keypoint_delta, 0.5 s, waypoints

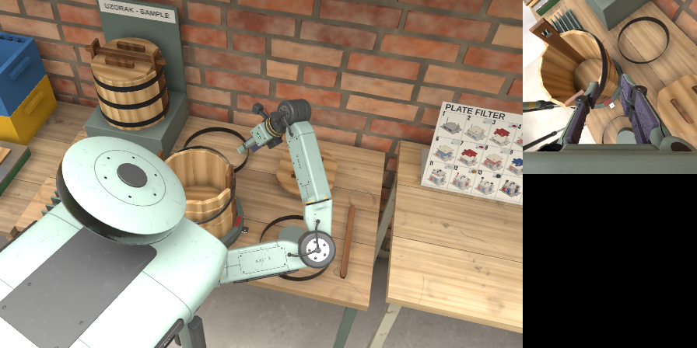R -8 1103 1079, -49 82 28, 71 20 68, 36. Base. Camera 1423, 2 75 66, 100 -3 0

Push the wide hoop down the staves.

R532563386426358540411421522 B500500500
